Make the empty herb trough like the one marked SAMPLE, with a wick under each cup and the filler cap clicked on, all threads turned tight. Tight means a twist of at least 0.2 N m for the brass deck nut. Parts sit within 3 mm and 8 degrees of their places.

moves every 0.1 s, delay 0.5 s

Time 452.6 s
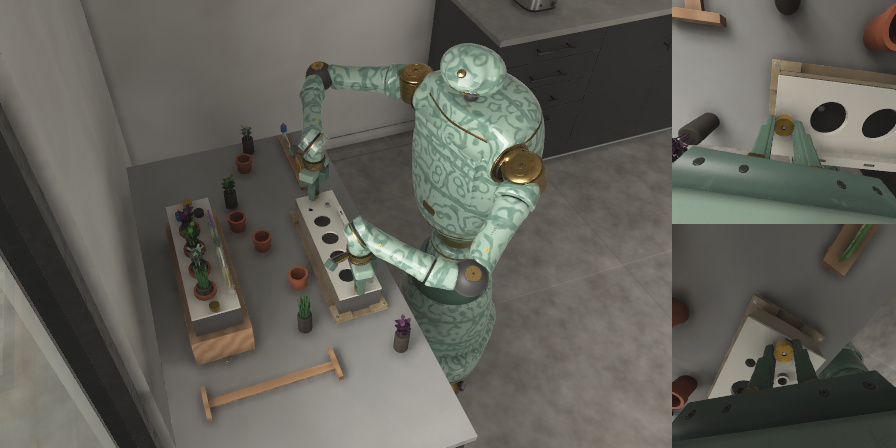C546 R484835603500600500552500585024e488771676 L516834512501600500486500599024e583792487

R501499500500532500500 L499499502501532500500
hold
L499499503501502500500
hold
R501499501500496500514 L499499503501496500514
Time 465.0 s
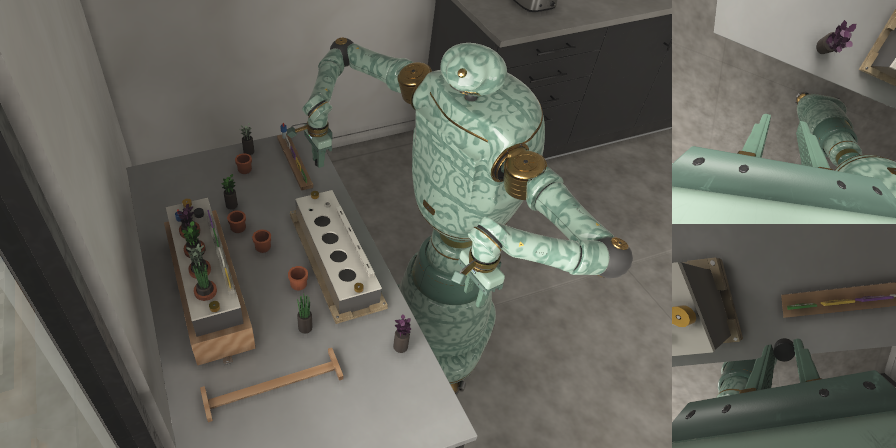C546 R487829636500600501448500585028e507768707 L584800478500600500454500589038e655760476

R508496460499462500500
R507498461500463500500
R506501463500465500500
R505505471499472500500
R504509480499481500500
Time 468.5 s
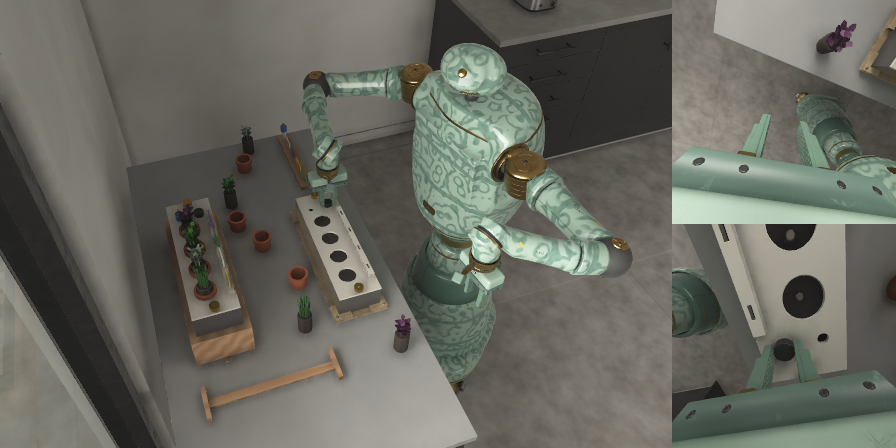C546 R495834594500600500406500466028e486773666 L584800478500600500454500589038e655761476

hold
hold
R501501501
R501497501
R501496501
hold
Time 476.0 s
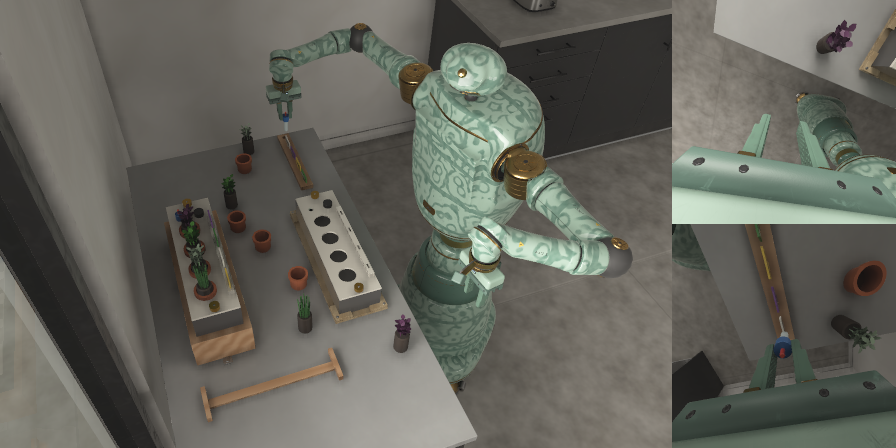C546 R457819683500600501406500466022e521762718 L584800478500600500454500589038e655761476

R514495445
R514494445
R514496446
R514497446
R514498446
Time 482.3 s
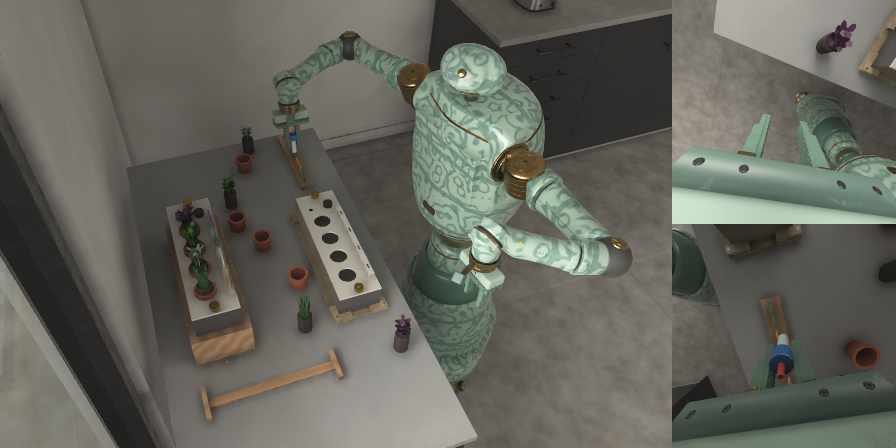C546 R465823655505599486406500466022e514765713 L584800478500600500454500589038e655761476

R488514550503500501500
R489519543503500501500
R491523533503500501500
R495523518
R499521505
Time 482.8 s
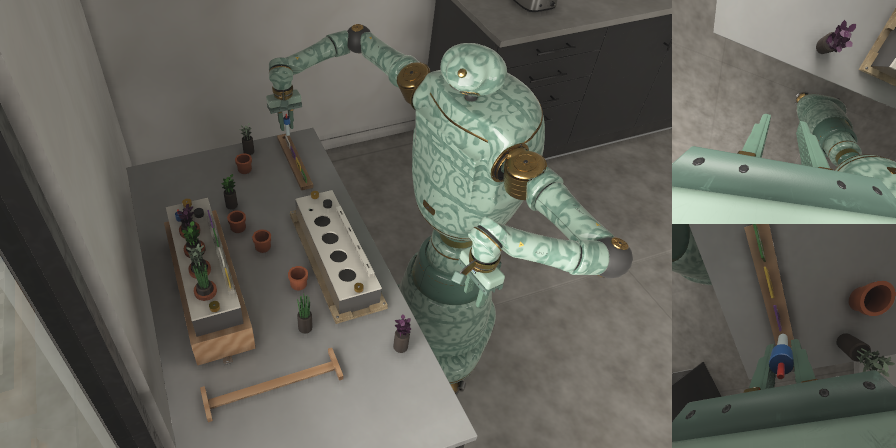C546 R457828683503600492406500466022e521761718 L584800478500600500454500589038e655761476

R500513499
R500505499
hold
hold
hold
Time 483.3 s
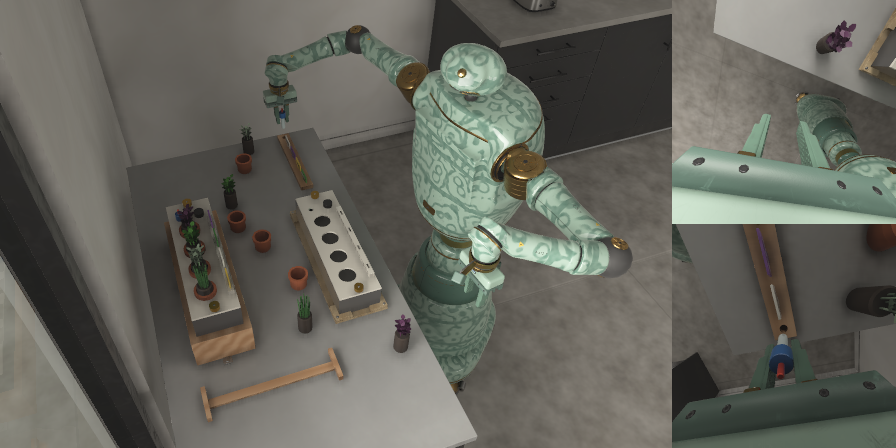C546 R452838703502600496406501466022e520763718 L584800478500600500454500589038e655761476

hold
R500499499
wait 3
R501506499499500500500
R501512498498500500500
R501512498
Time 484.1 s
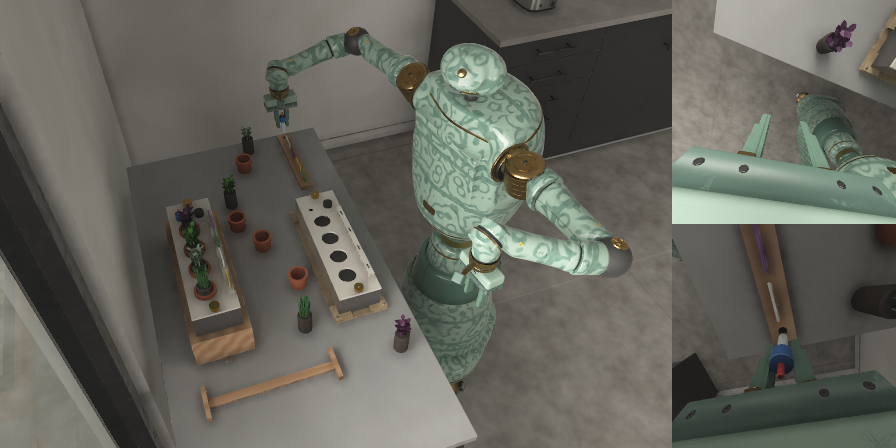C546 R452841702502600496406500466022e519764717 L584800478500600500454500589038e655761476

R501509499
R501507501
R500507501
R500506501
R500505500
hold
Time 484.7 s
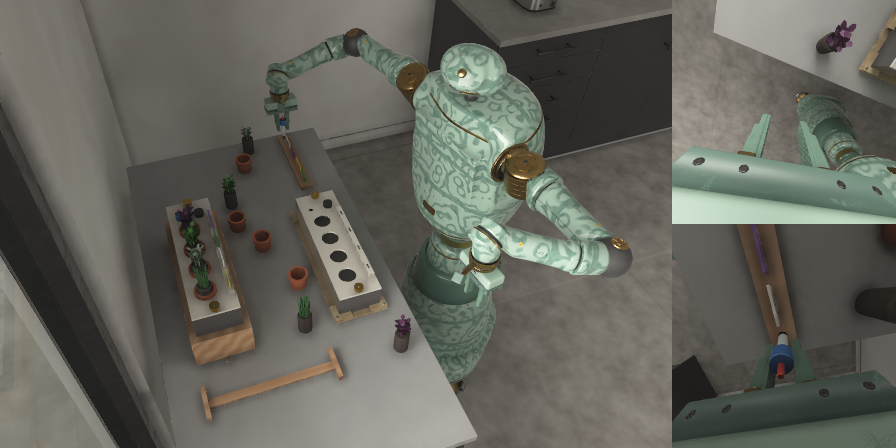C546 R452845702502600494406500466022e518765717 L584800478500600500454500589038e655761476

R500501500
hold
hold
R501503500
R501506500
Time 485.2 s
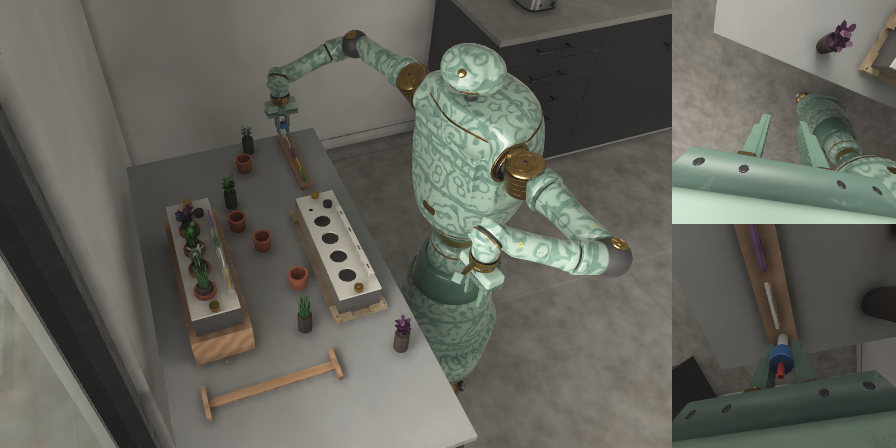C546 R452849702502600494406500466022e518766716 L584800478500600500454500589038e655761476

R500505500
hold
hold
hold
R500500500
R500501500
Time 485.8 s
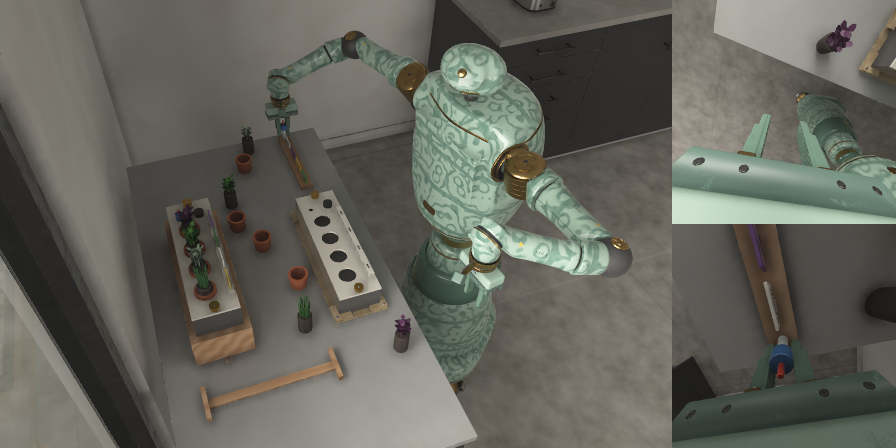C546 R452851702502600494406500466022e517766716 L584800478500600500454500589038e655761476

hold
hold
R501501500500500500522
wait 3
R500494499501500500500
R501484498503500501500
R502477497503500501500
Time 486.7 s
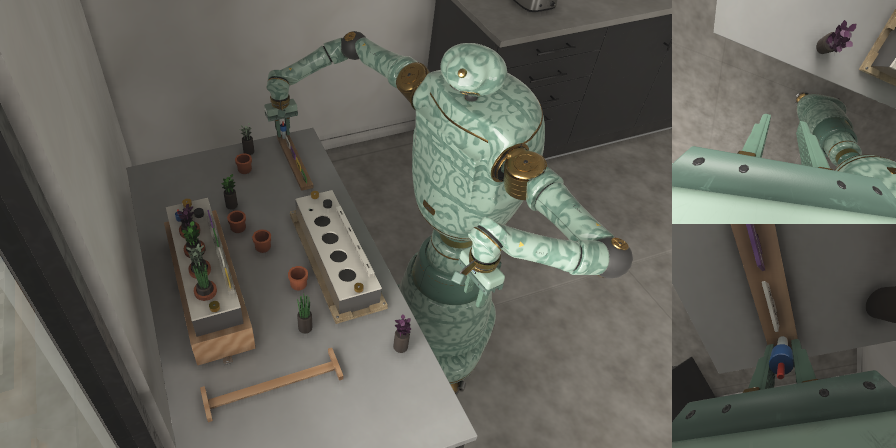C546 R452852702502600494406500466036e517767715 L584800478500600500454500589038e655761476

R502475496503500501500
R501482497503500501500
R501492499
hold
hold
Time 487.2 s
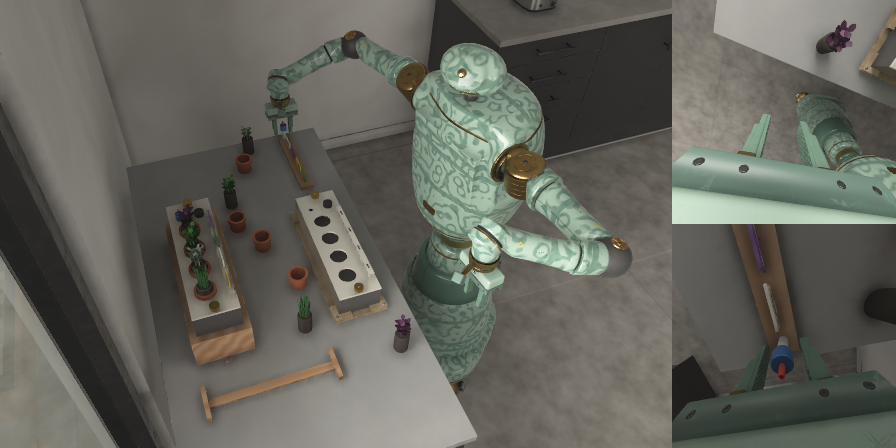C546 R452849701501600496406500466044e518765716 L584800478500600500454500589038e655761476

R500502499
R500503499500500500460
R500503499500500500460
R500501500500500500468
hold
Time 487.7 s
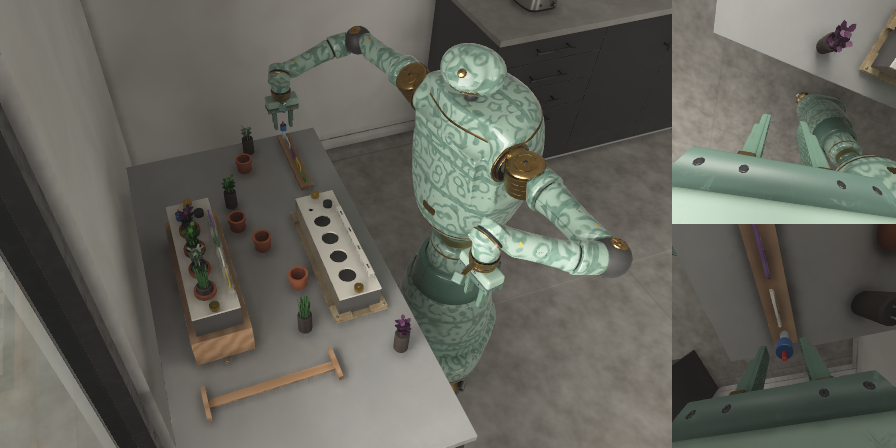C546 R453841700500600500406500466044e520763718 L584800478500600500454500589038e655761476

hold
hold
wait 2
R500490500
R500480500
R500473500
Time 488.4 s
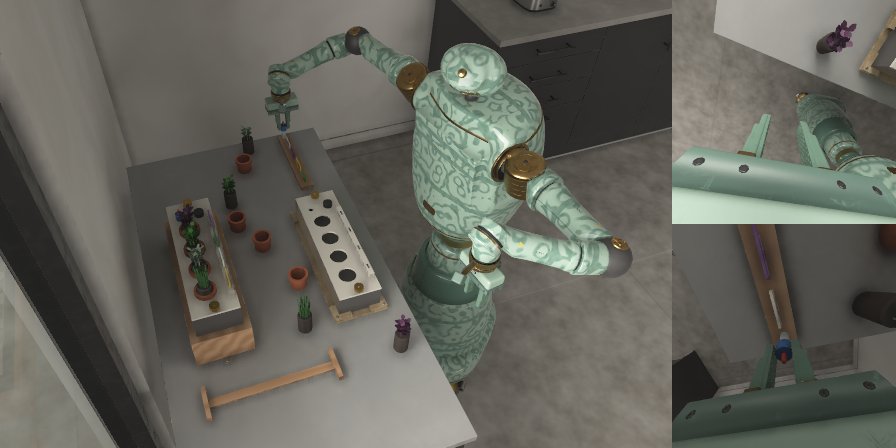C546 R453842700500600500406500466022e520763717 L584800478500600500454500589038e655761476

R500470499
R501470495
R503472488
R507476473
R511480458
R513484449
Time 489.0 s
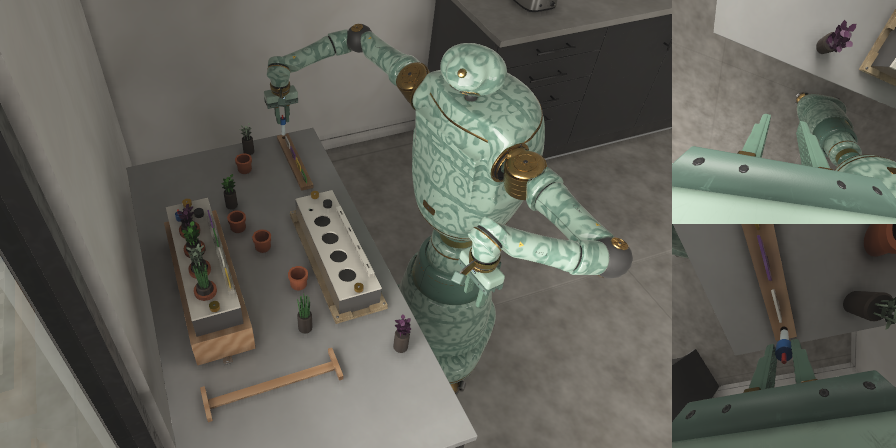C546 R453833700500600500406500466022e521761718 L584800478500600500454500589038e655761476

R514487447
R514489445
R514491446
R514492446e478509485
R514493446499501500500
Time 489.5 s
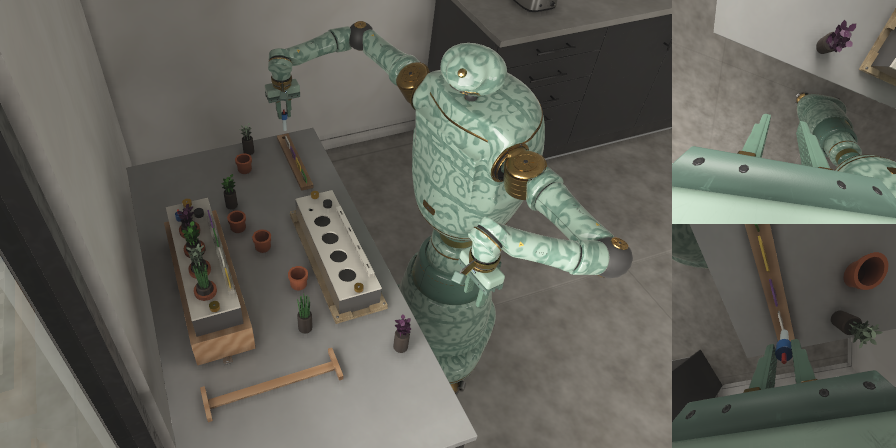C546 R456820686499600501406500466022e522760719 L584800478500600500454500589038e655761476

R514493445
R514495445
R514495445
R514496446
R514497446
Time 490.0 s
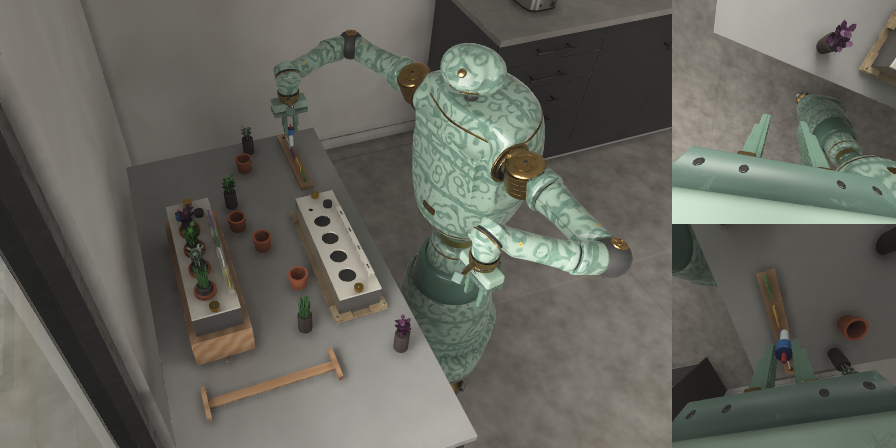C546 R464815657499600501406500466022e513764713 L584800478500600500454500589038e655761476

R514498445
R514499445
R515501446
R514503447
R514506450
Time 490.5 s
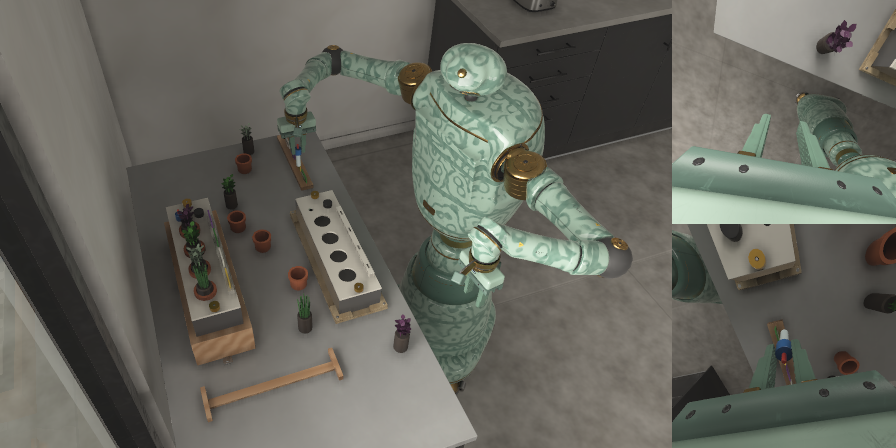C546 R472812628500600500406500467022e499769697 L584800478500600500454500589038e655761476

R510510462
R506512476
R503508490
R501502498
hold
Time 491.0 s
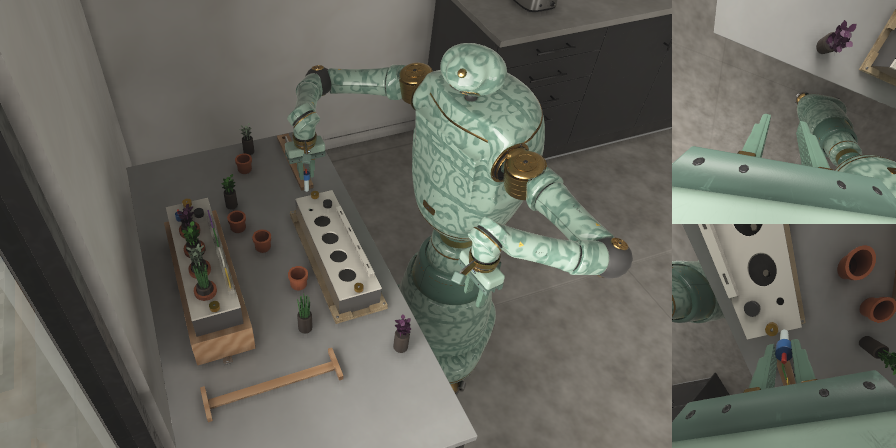C546 R479813599500600501406500467022e488773672 L584800478500600500454500589038e655761476

hold
R500500500
hold
hold
R501500501
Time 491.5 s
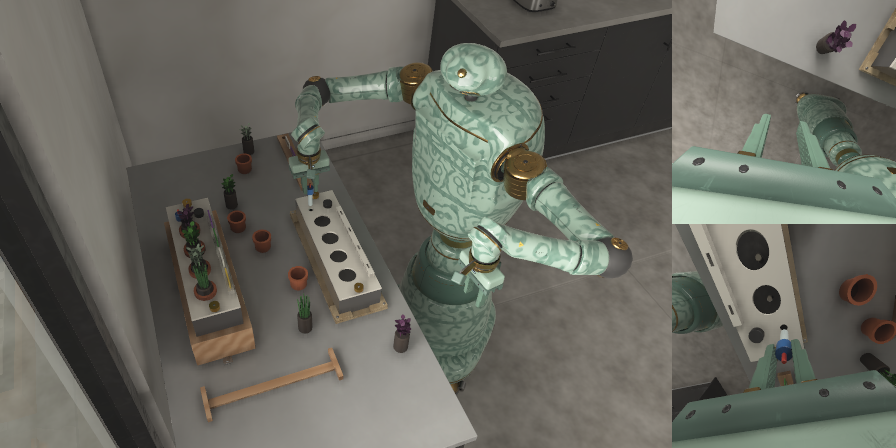C546 R482816590500600500406500467022e486776661 L584800478500600500454500589038e655761476

hold
R500500501
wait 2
R501504499
R501508498
R501509499
R500507500
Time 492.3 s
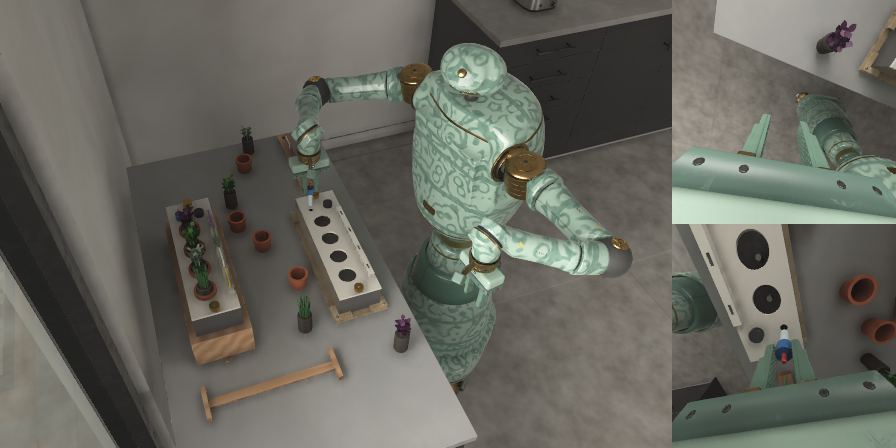C546 R482817590500600500406500466022e486776661 L584800478500600500454500589038e655761476

R500507501
R500507501
R500506501
R500504500
R500502500
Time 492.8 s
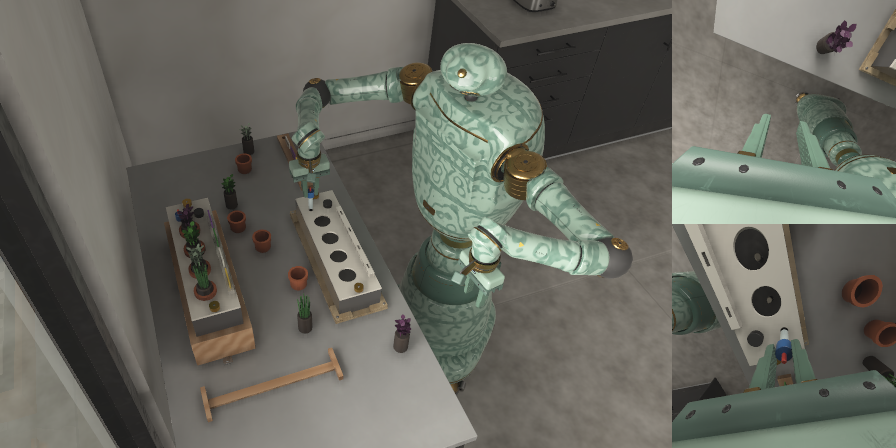C546 R482820589500600500406500466022e486777661 L584800477500600500454500589038e655761476

hold
hold
hold
R501506501
R501512501
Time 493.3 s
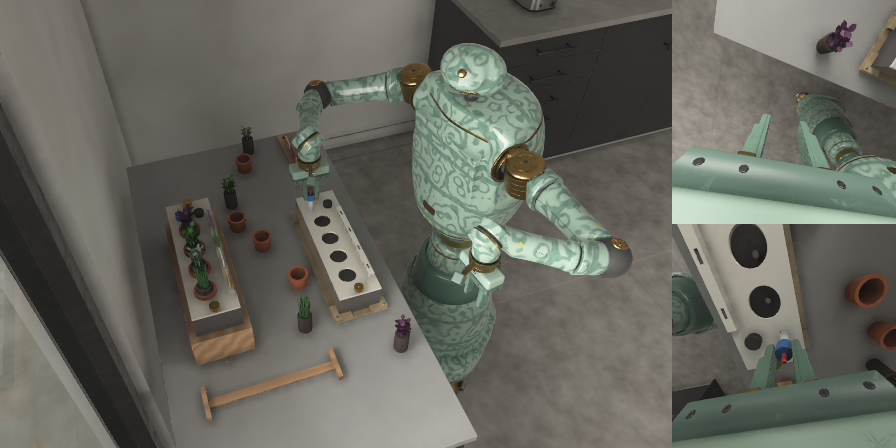C546 R482823590500600500406500467022e487779662 L584800478500600500454500589038e655761476

R500516501
R500517500
R500516500
R501513500
R501509501
R500507501e500500501
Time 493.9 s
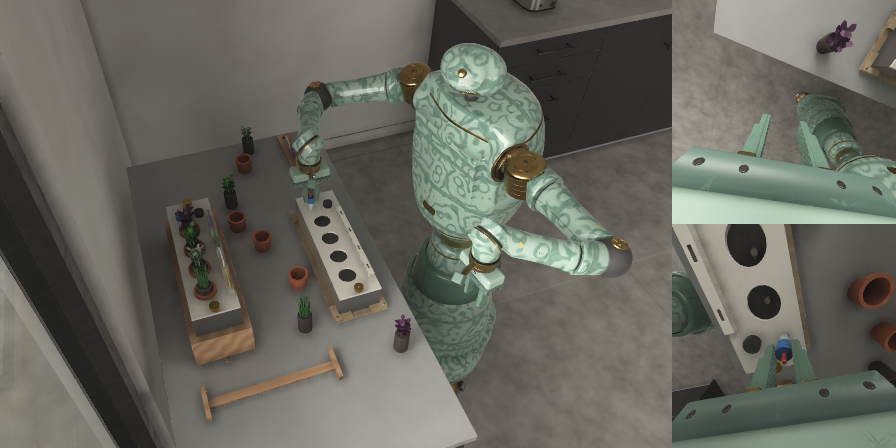C546 R482827590500600500406500466022e487781662 L584800478500600500454500589038e655761476

R500504501e499497501
hold
hold
R500503501500500500512
hold
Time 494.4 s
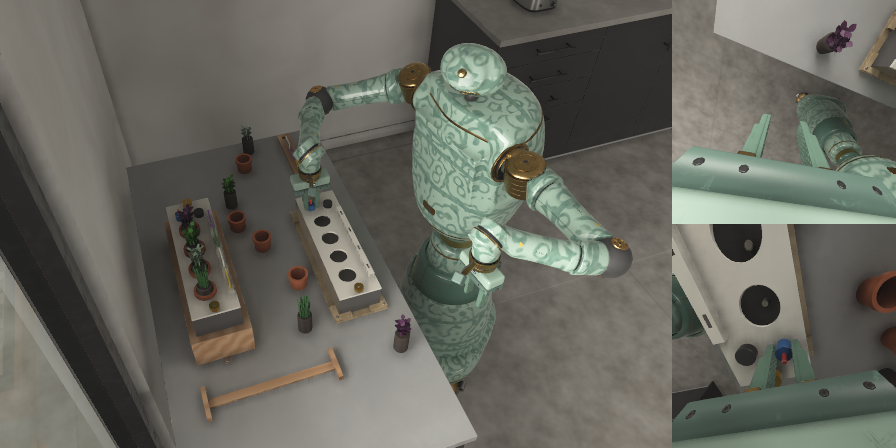C546 R482834590500600500406500467022e488785662 L584800477500600500454500589038e655761476

hold
hold
R500497500
R500488500
R500477500
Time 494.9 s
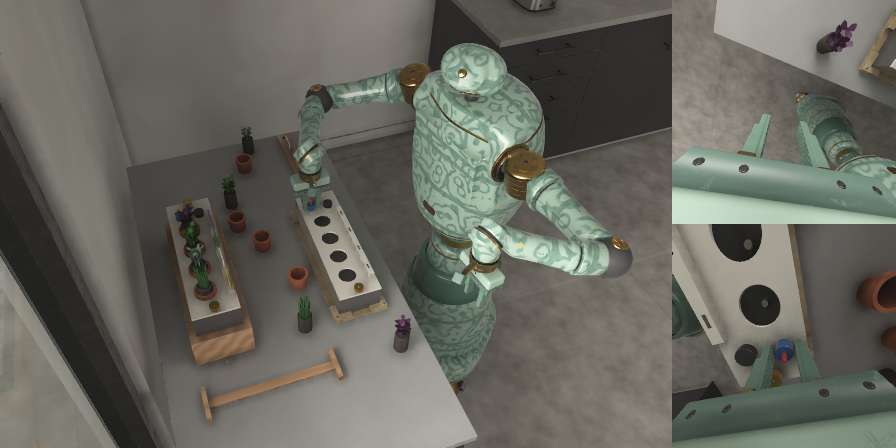C546 R482834590500600500406500467034e488784662 L584800478500600500454500589038e655761476

R500467502
R499464506
R495474521
R492486537500500499492
R489495548
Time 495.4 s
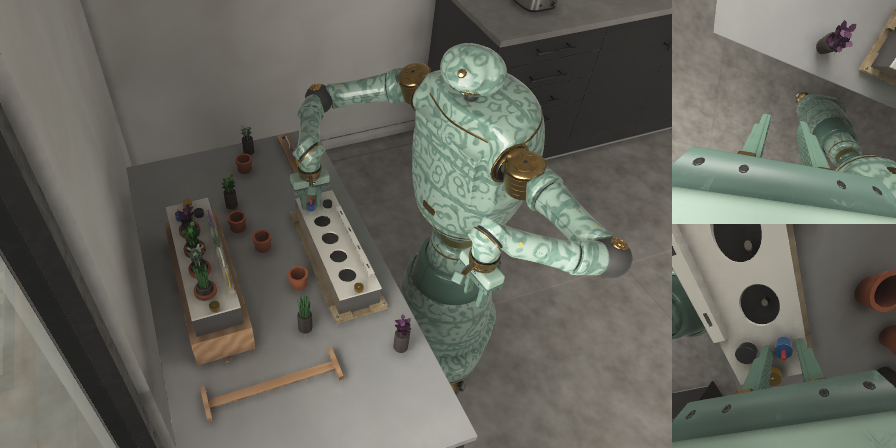C546 R482831590500600500406500467034e488783662 L584800478500600500454500589038e655761476

R488500551
R488504551
R488505551
R488507551
R488507551
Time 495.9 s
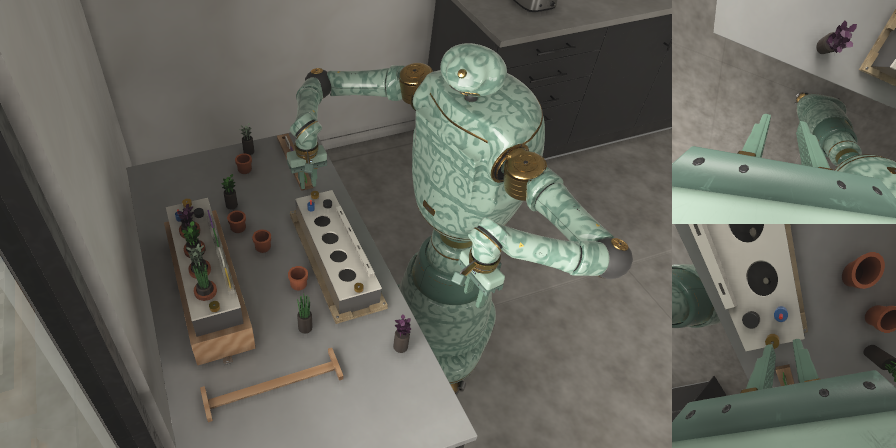C546 R479818601500600499406500467026e487774670 L584800477500600500454500589038e655761476

R488508552
R488509550
R488510550
R488511550
R488512551
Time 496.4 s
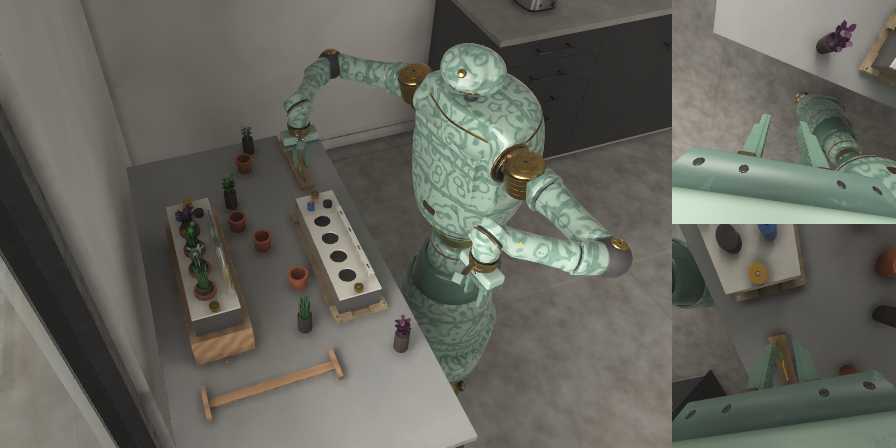C546 R472821628500600499406500466026e497771694 L584800478500600500454500589038e655761476

R489512550
R489514550501499500500
R488515549
R488518548
R490519543
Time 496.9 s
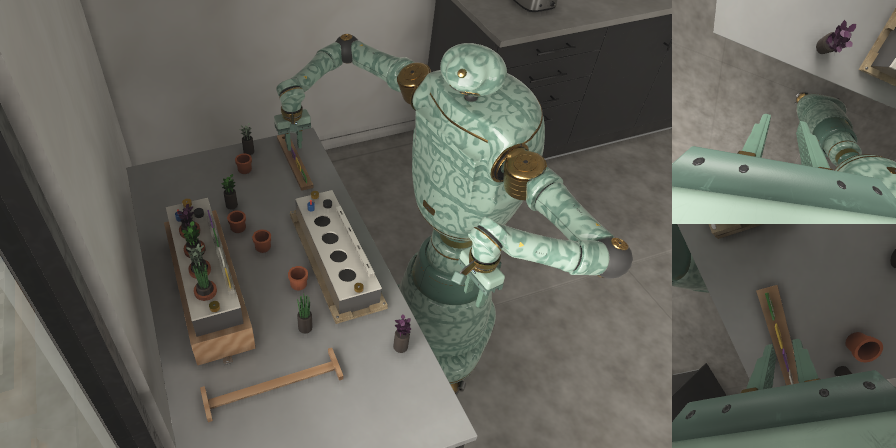C546 R465827655500600499406500466026e511767710 L584800478500600500454500589038e655761476

R493519532
R496516519
R498509509
hold
hold
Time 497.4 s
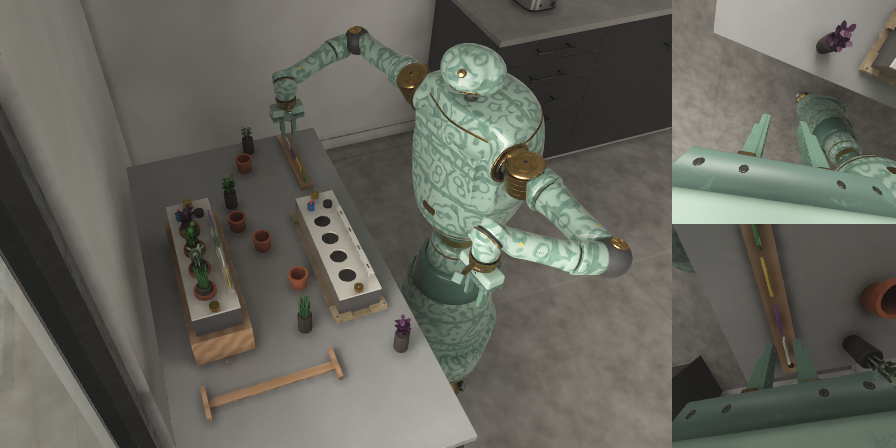C546 R459836682501600500406500466026e519763717 L584800478500600500454500589038e655761476

hold
hold
R500507499
R500513499
R500516499
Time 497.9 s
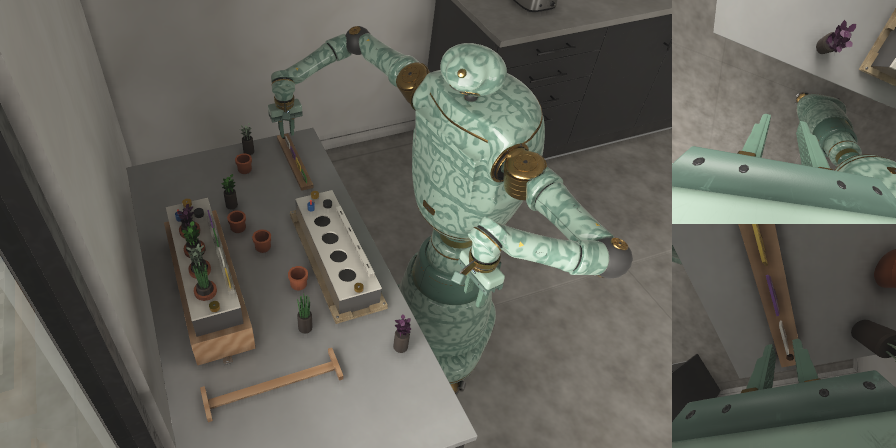C546 R457841689500600500406500466026e520763718 L584800478500600500454500589038e655761476

R500516500
R501512500500501501500
R501507500
R501503500500500500500
hold
R500500500
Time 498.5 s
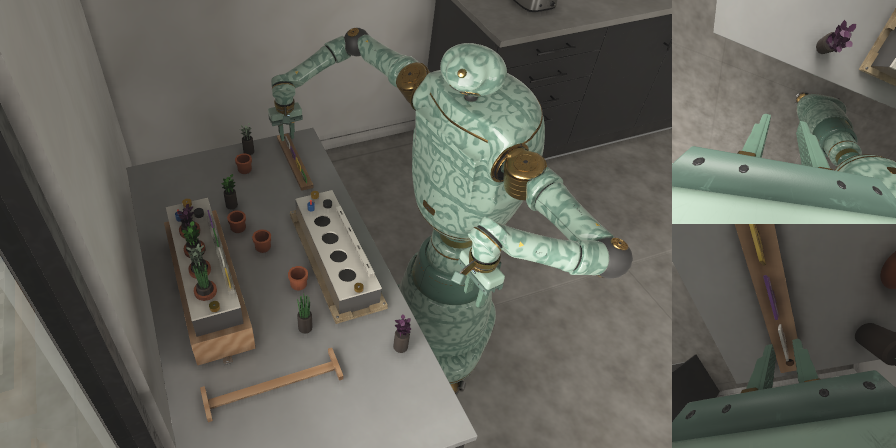C546 R457846688500600500406500466026e519764717 L584800478500600500454500589038e655761476

R500500500500500500474
hold
hold
hold
R500498500
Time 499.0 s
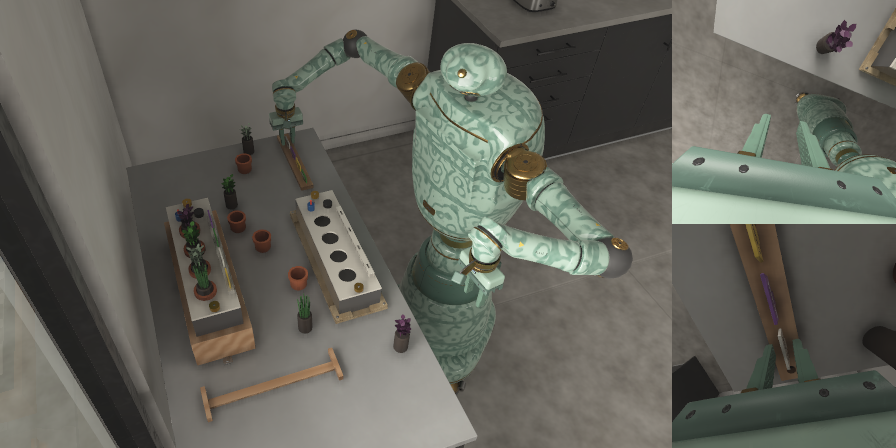C546 R457850688500600500406500466026e518765716 L584800478500600500454500589038e655761476

R500489500
R500480500
R501474499
R503471496
R508473482
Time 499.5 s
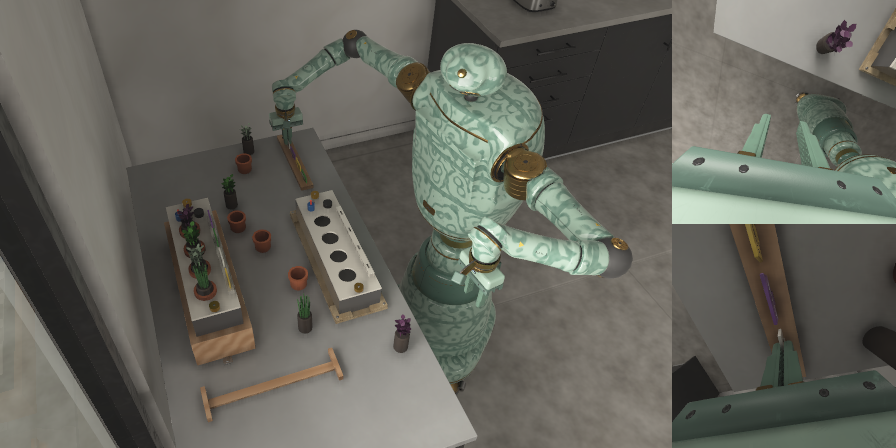C546 R457850688500600500406500466003e518765716 L584800478500600500454500589038e655761476

R514476467
R518480457
R520483453
R521486451
R521488450
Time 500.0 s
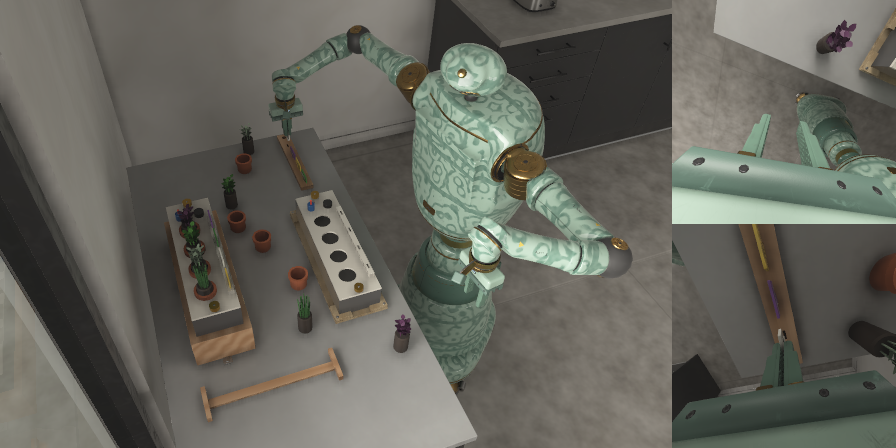C546 R458838687500600500406500466003e520763718 L584800478500600500454500589038e655761476

R521490450499500500500
R521491451
R521492450
R521492450e474512474
R521492450e473510470
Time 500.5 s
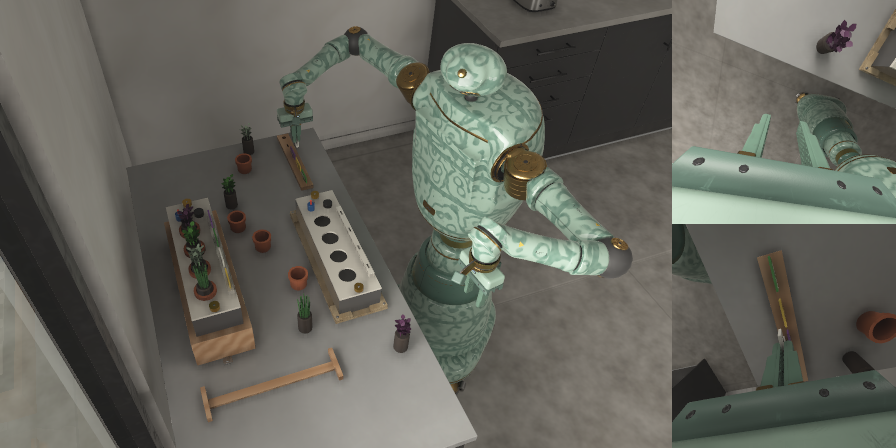C546 R468828663500600501406500466003e518763716 L584800478500600500454500589038e655761476

R521493450e472510465
R522494449
R522494450
R521494450
R522494450
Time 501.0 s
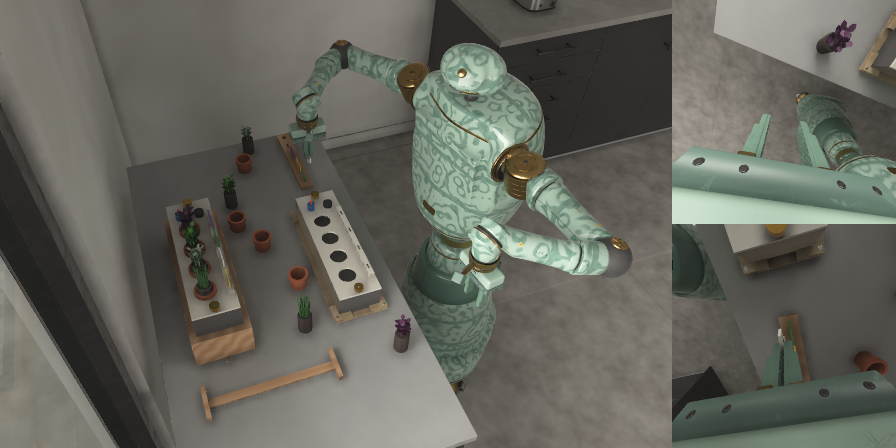C546 R480823636500600500406500466003e507770706 L584800478500600500454500589038e655761476

R522495449
R521496450
R521497451
R522496450
R521497450
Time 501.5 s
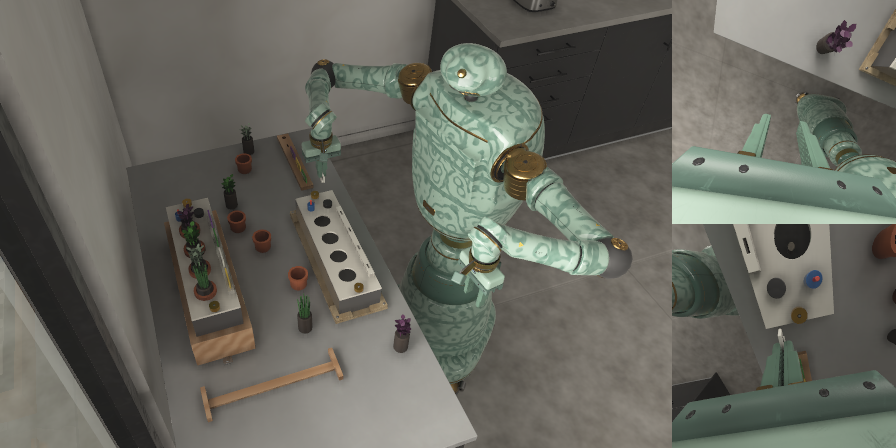C546 R491820609500600500406500466003e492775684 L584800478500600500454500589038e655761476

R521498450
R521500451
R522500450
R521502450
R520505453
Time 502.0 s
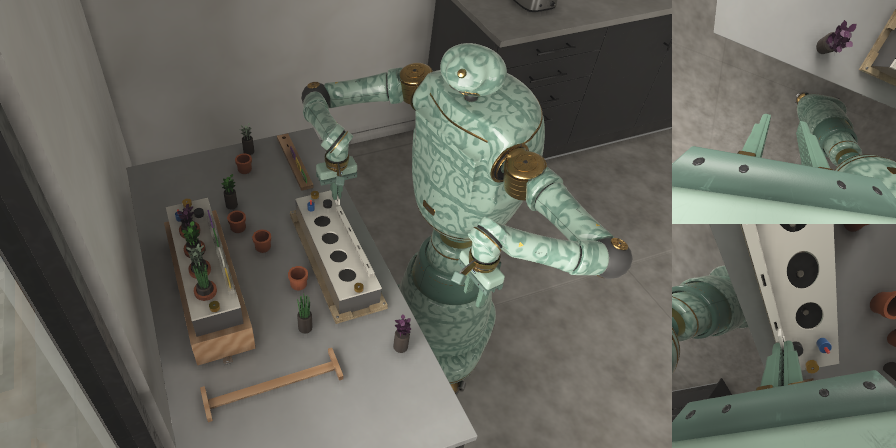C546 R503818582500600501406500466003e486776654 L584800478500600500454500589038e655761476

R515508464e514497468
R509510478e509498482
R503507490
R500503498
hold
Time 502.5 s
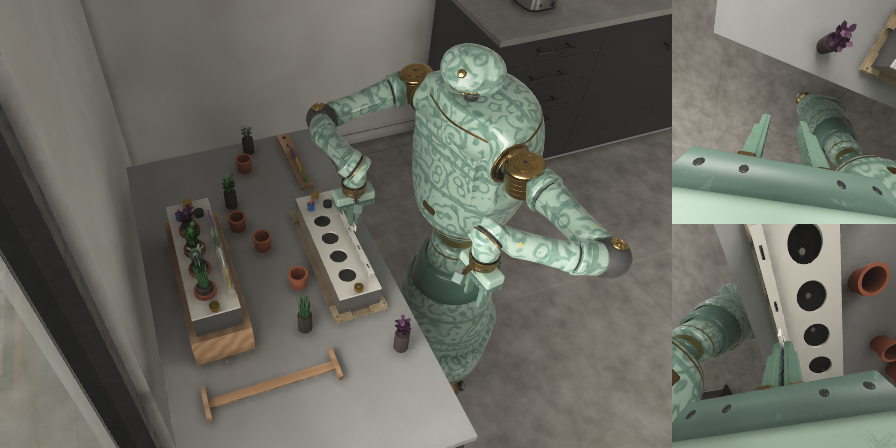C546 R515819556500600501406501466003e490775626 L584800477500600500454500589038e655761476

hold
hold
hold
R500504500
R501507499
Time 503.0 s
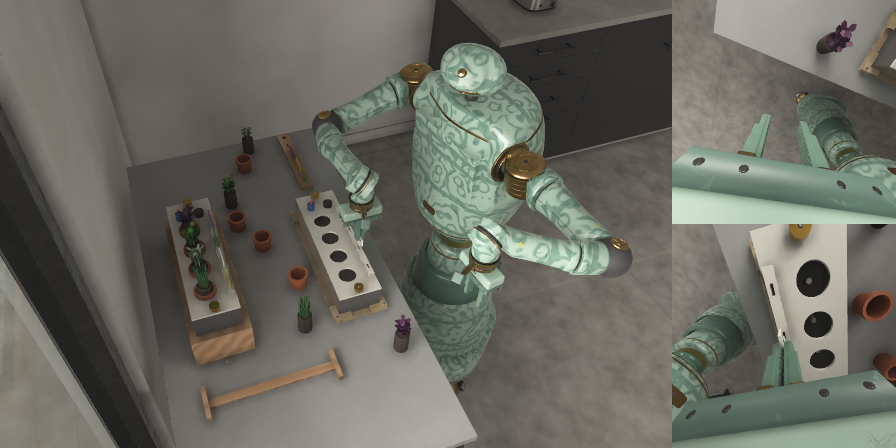C546 R518822547500600500406500466003e495775615 L584800478500600500454500589038e655760476

R501507499
R500507500
R500507502
R500507504
R500506503
R500504501500501500500
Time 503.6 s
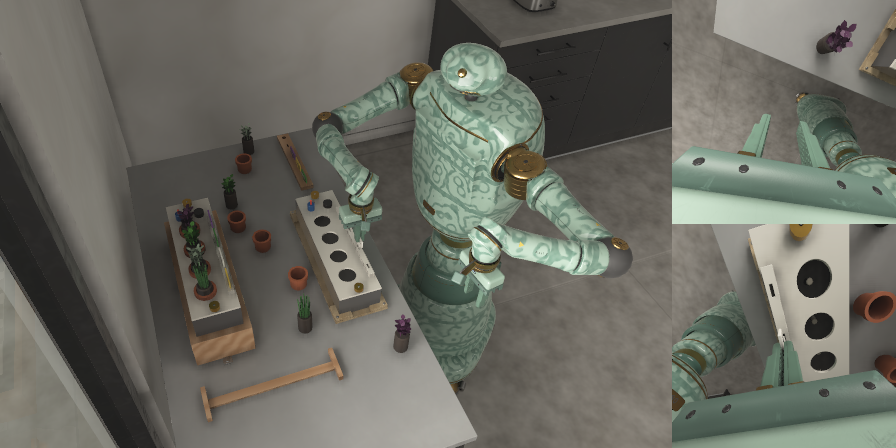C546 R518824547500600500406500466003e495776615 L584800477500600500454500589038e655760476

R500502501
R500501501
hold
hold
R500503501
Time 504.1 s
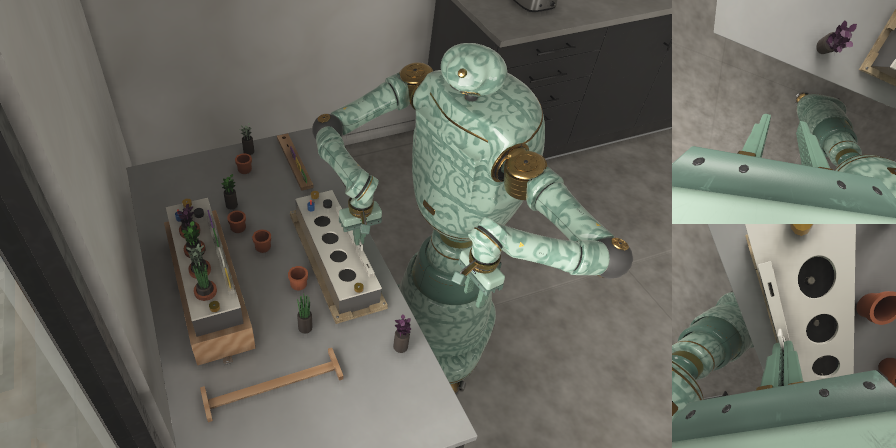C546 R518827547500600499406500466003e495778616 L584800477500600500454500589038e655760476

R500507501
hold
R500504501
hold
hold
R500504501500500500515
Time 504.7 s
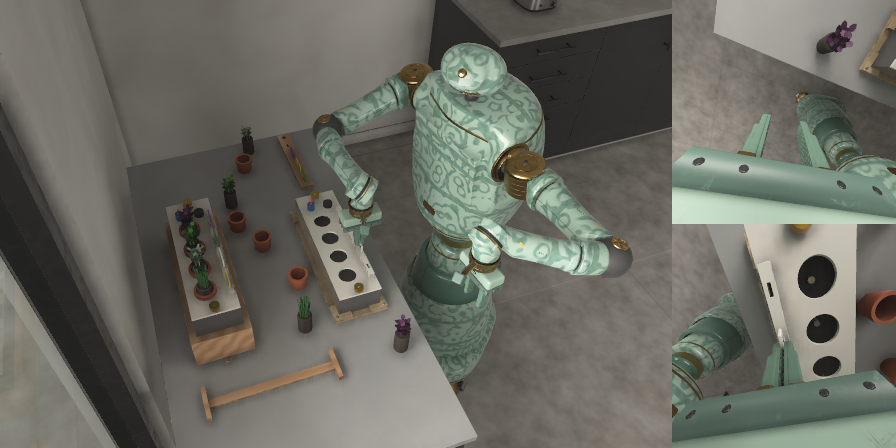C546 R518828547500600499406500467003e495779616 L584800477500600500454500589038e655760476

hold
hold
hold
R501492500
R500481500
R498474505
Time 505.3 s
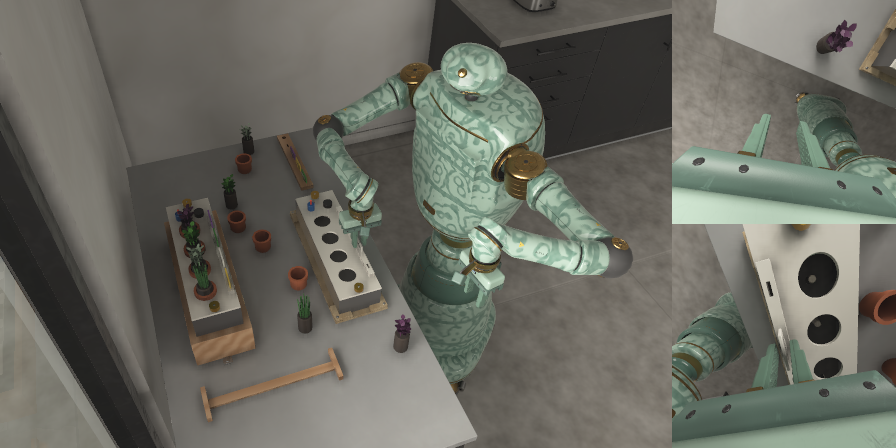C546 R518830547500600500406500467018e495780616 L584800478500600500454500589038e655760476

R495473513
R490479525
R484489539e485497536
R479496548501500500508e484502547
R478500552
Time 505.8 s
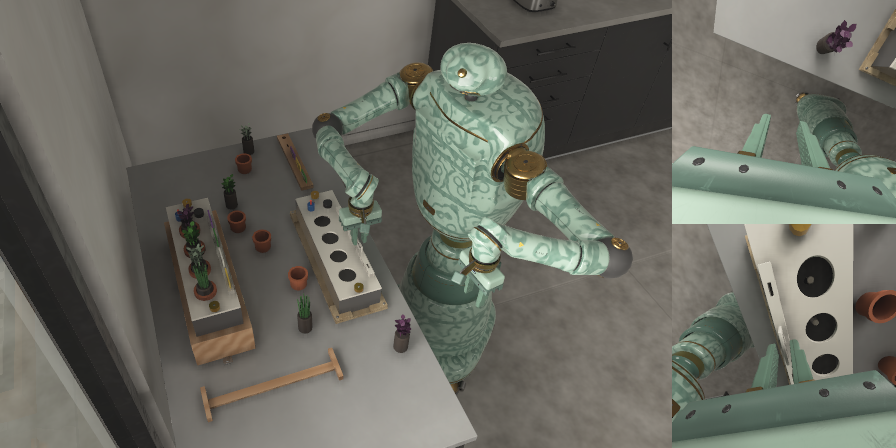C546 R518825547500600499406500467018e495778616 L584800477500600500454500589038e655760476

R478503553
R478504552
R478505552
R478506552
R479507552
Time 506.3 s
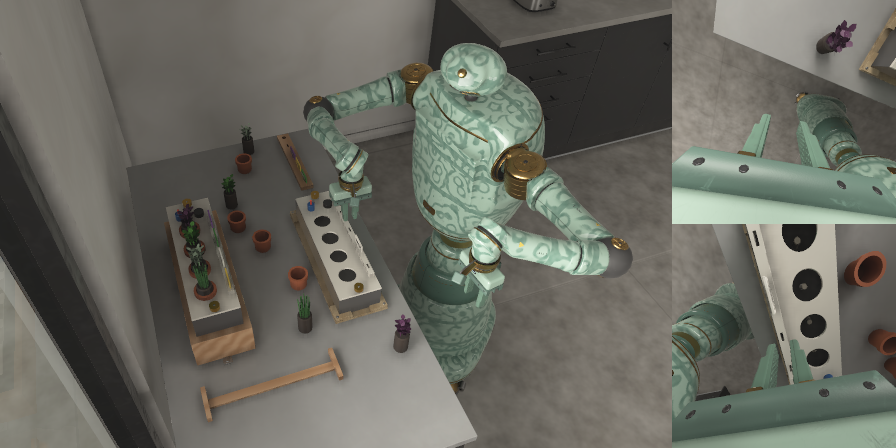C546 R510818566499600499406499467026e488773631 L584800478500600500454500589038e655760476

R479507551e512501554
R478508552501499500500
R478508551
R478508552
R479508551
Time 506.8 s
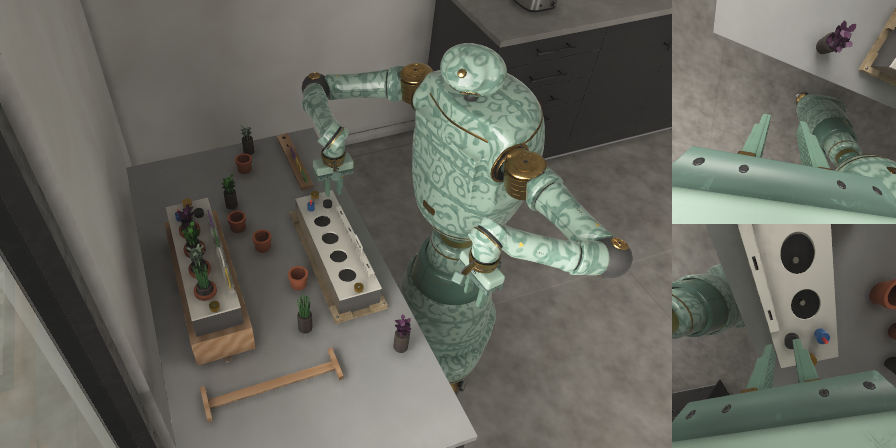C546 R498820593499600499406499467026e486773662 L584800478500600500454500589038e655761476

R479509550
R478510551
R478510550
R479511551
R479512550
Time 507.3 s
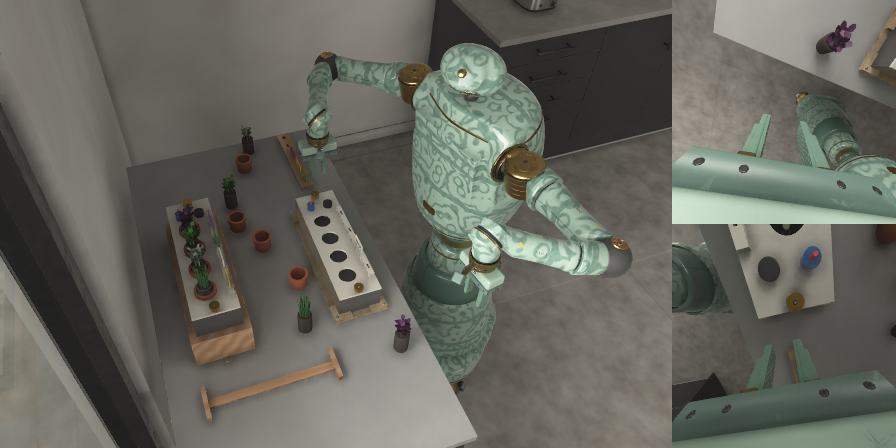C546 R486824620499600500406499466026e495771690 L584800478500600500454500589038e655761476

R479513550
R479514548
R480516548500500500500
R483517541
R489517528
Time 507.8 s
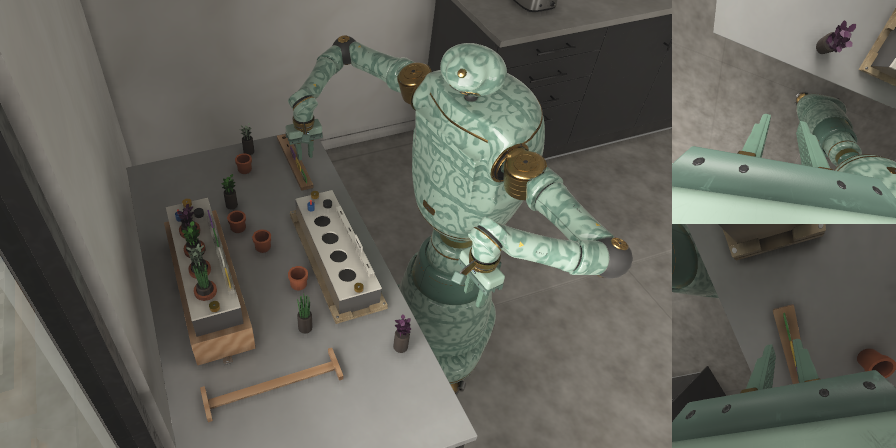C546 R474830647500600500406499466026e509767709 L584800478500600500454500589038e655761476

R494512514
R498506505501500500500
hold
R500499500
R500499500
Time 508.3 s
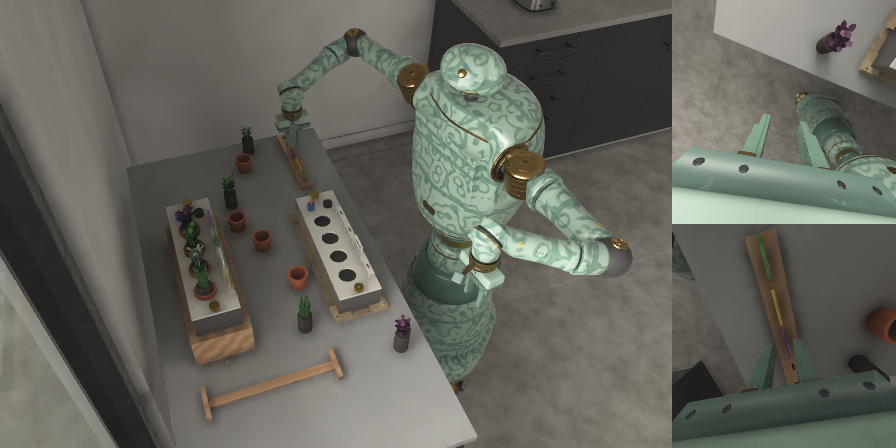C546 R464839671500600499406500466026e518764716 L584800478500600500454500589038e655761476

R500503500
R500510500
R500514500
R500516500500499500500
R500514500
R501510500
